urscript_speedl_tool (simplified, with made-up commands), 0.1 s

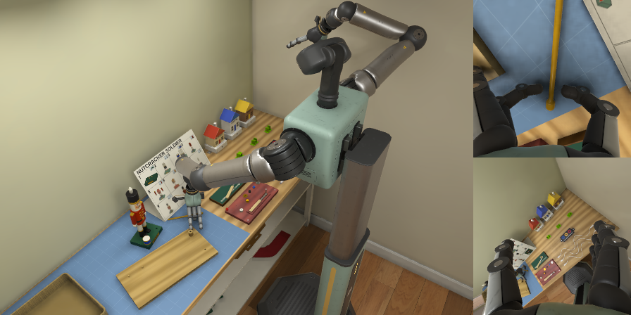R 283 737 1668, -44 77 47, 90 36 24, 126, tips 0 -75 145, 23 74 147, 0 74 147, -23 74 147. L -258 1363 1217, -5 99 -12, -19 11 98, 26, tips 0 23 129, 23 -103 129, 0 -21 131, -23 -102 130. Base. Camera 1366, -2 64 77, 100 4 0

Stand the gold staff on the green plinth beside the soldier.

right: speedl(in_tool([0.000, 0.000, 0.000, 0.00, 0.00, 0.00]), a=5)
right: rq_move(0)
right: set_thumb([0.000, 0.000, 0.000])
right: set_index([0.000, 0.000, 0.000])
right: set_middle([0.000, 0.000, 0.000])
right: set_ring([0.000, 0.000, 0.000])
left: speedl(in_tool([-0.001, 0.001, 0.020, 0.00, 0.00, 0.00]), a=5)
left: rq_move(201)
left: set_thumb([0.000, 0.000, 0.000])
left: set_index([0.000, 0.000, 0.000])
left: set_middle([0.000, 0.000, 0.000])
left: set_ring([0.000, 0.000, 0.000])
set_base([0.000, 0.000, 0.00])
